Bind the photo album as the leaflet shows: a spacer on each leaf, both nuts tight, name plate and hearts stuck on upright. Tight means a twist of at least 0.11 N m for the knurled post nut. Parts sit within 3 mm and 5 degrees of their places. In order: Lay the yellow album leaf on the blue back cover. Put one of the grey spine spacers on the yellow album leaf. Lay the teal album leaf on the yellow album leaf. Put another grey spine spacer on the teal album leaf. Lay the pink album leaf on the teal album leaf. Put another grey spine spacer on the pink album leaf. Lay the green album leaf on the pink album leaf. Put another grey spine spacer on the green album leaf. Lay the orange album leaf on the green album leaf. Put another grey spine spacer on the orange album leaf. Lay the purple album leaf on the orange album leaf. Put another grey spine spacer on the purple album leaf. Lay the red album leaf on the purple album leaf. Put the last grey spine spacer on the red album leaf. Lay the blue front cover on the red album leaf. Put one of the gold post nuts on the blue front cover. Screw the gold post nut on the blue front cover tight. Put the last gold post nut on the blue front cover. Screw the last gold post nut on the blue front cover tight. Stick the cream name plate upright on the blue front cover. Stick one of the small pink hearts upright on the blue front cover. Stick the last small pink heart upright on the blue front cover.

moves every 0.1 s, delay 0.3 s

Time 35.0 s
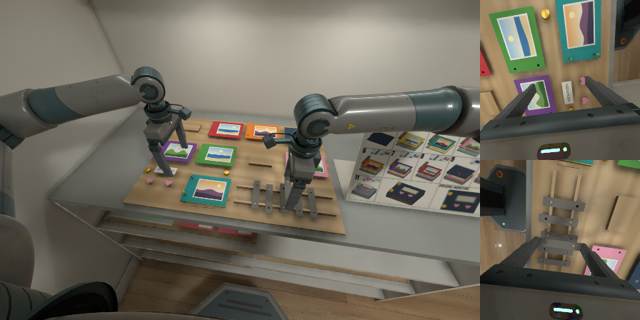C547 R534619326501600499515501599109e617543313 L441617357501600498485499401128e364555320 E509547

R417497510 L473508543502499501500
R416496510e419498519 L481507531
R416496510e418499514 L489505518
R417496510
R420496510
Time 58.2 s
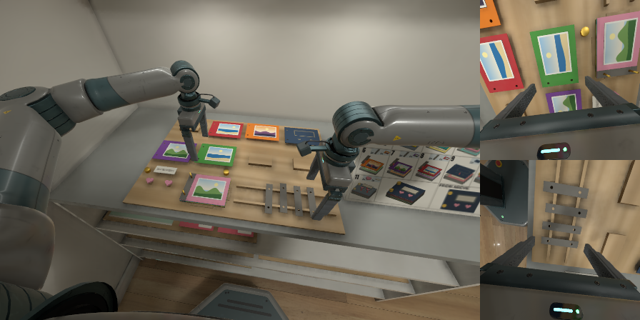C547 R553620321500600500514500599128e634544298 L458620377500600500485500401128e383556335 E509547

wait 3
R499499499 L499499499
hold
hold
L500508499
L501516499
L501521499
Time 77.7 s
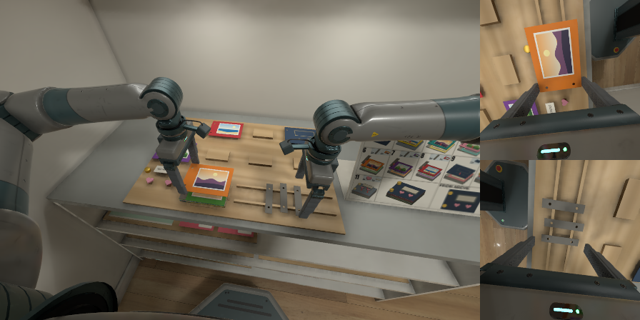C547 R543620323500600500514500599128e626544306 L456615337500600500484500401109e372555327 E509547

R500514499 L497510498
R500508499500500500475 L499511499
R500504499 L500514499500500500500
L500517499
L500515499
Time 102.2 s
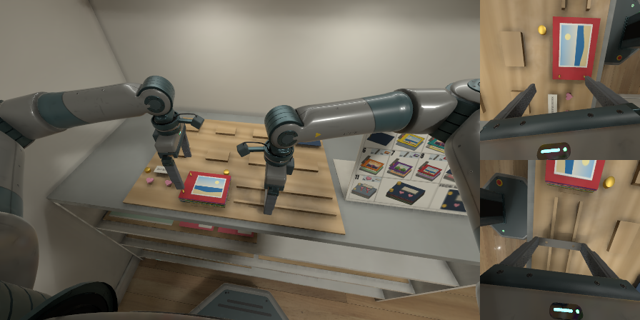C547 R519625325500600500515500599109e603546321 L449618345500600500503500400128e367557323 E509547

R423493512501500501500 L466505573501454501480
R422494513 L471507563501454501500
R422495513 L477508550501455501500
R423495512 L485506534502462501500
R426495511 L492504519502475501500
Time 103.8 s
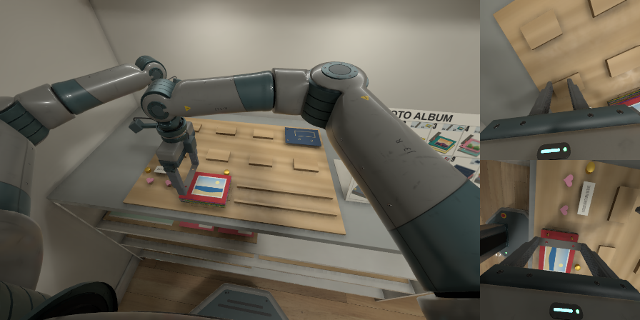C547 R456616336500600500515500599109e541542330 L430621389500600500590500457039e372557326 E509547

R494508499
R497509499
R499510499
R500510499
R501509499
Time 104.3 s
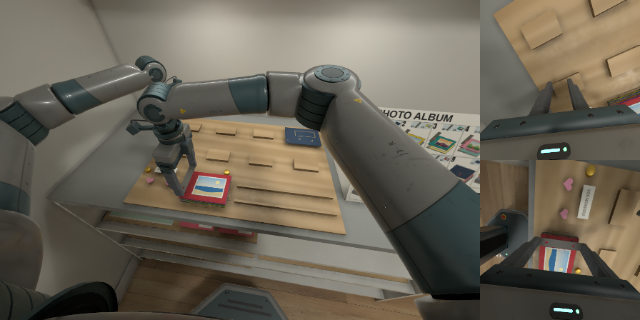C547 R453618336500600500516500599109e538544330 L430621389500600500590500457039e372557326 E509547

R501507499
R501506499
R501504499
hold
hold
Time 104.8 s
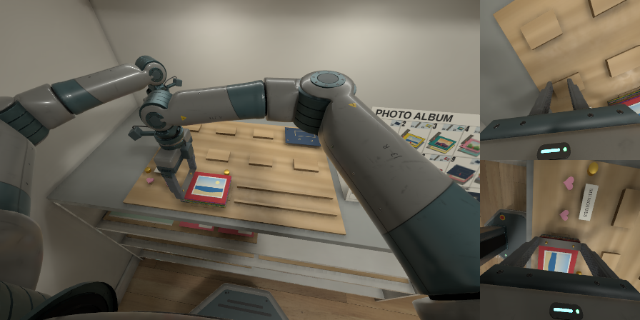C547 R453622336500600500516500599109e537546330 L430621389500600500590500457039e372557326 E509547

hold
hold
R501499499500500500519
hold
hold
hold
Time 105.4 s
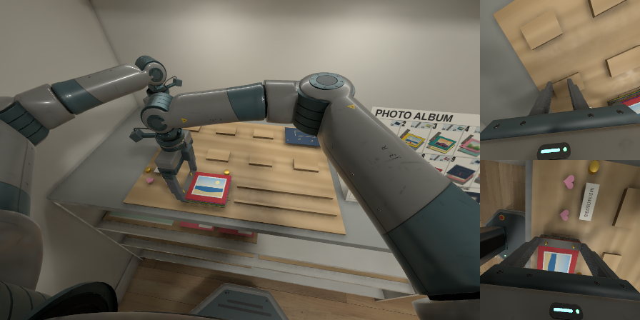C547 R453623336500600500516500599109e537547330 L430621389500600500590500457039e372557326 E509547

R502494499
R504485501
R515479509
R532481521
R548486532
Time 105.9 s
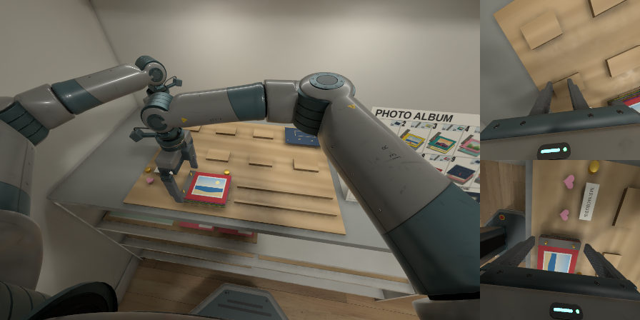C547 R453623336500600500516500599128e537547330 L430621389500600500590500457039e372557326 E509547

R560493539
R565497542
R567499544
R567500544
R567501545
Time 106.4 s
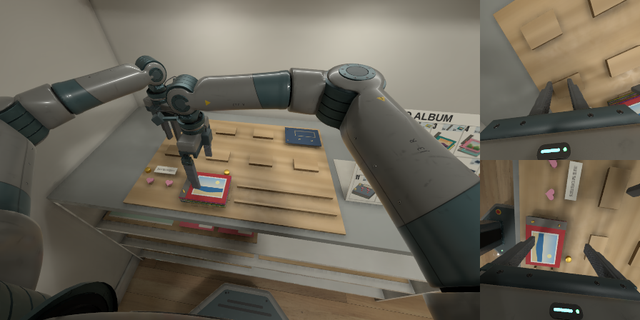C547 R465617345500600500516500599128e549543331 L430621389500600500590500457039e372557326 E509547

R568502545
R568502545
R568502545
R568502545
R568502545
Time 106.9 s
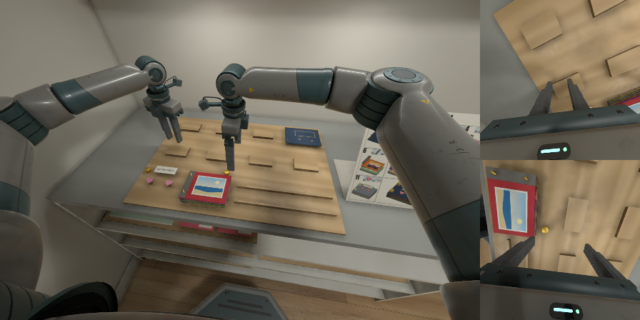C547 R491618363500600500516500599128e570545331 L430621389500600500590500457039e372557326 E509547

R568502545
R568502544
R568502544
R566502543
R564501542501500499500
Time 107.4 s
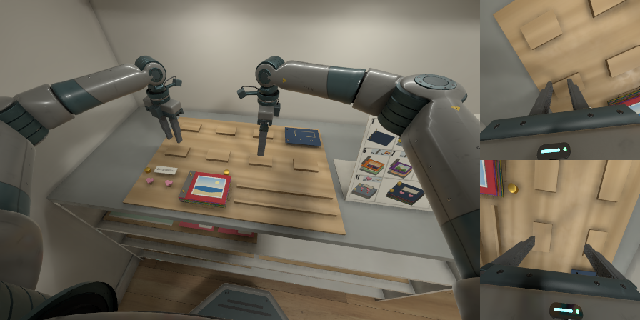C547 R521619384500600499516501599128e584547328 L430621389500600500590500457039e371557326 E509547

R556501537
R545500529
R530500519
hold
R507499503
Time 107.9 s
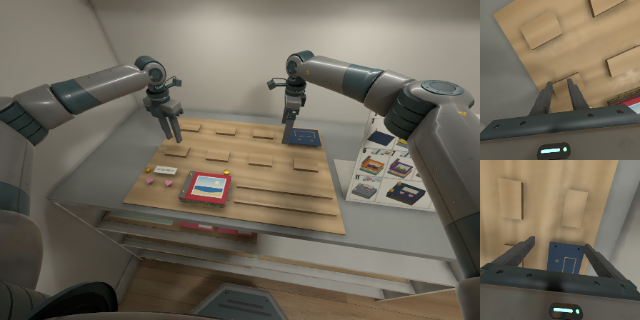C547 R545620401499600499515501599128e588549327 L430621389500600500590500457039e371557326 E509547

hold
hold
hold
R499507499500499500500
R498515499
R497521499
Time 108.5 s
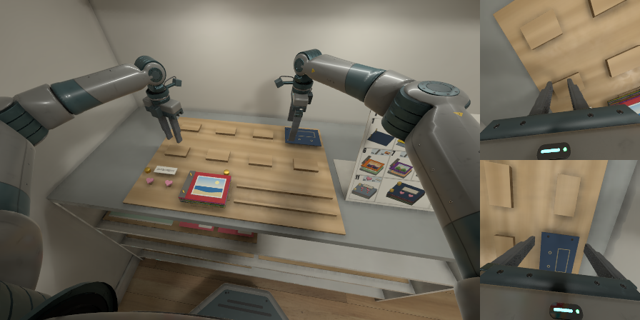C547 R551620405500600500515500599128e588550327 L430621389500600500590500457039e371557326 E509547

R498520499
R500514499
R501508498
hold
hold
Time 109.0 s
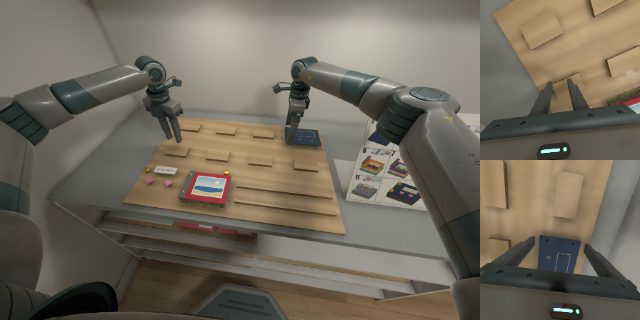C547 R550627405500600500515500599128e586553327 L430621389500600500590500457039e371557326 E509547

hold
R501499499500500500475
hold
hold
hold
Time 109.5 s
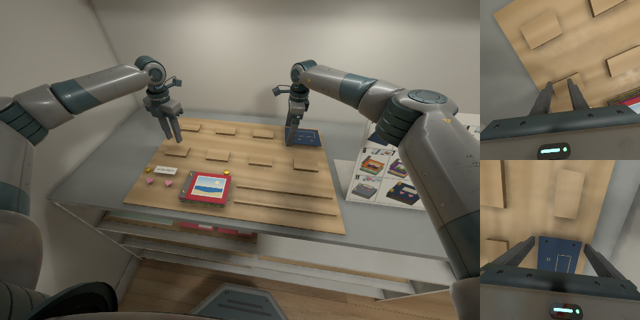C547 R550628405500600500515500599128e587554327 L430621389500600500590500457039e371557326 E509547

hold
R500499499500500500491
hold
hold
R501499498
hold
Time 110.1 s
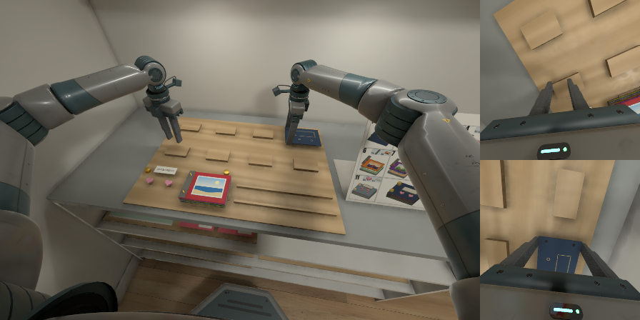C547 R550628405500600500515500599109e586554327 L430621389500600500590500457039e371557326 E509547

hold
hold
hold
hold
hold
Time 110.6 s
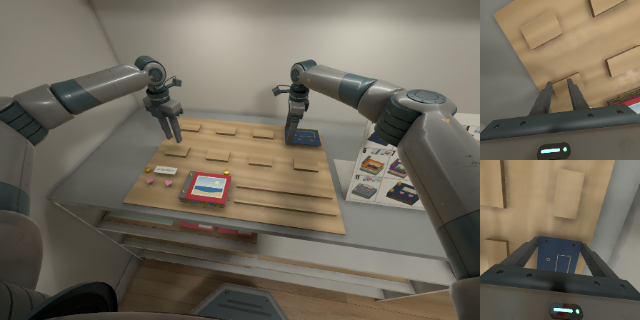C547 R550628405500600500515500599109e586554328 L430621389500600500590500457039e371557326 E509547

R499489497
R496479495
R482472485
R467474474
R451481463e500484499
R443488456e497489500
R438493453e491493502
R437496451e486497504
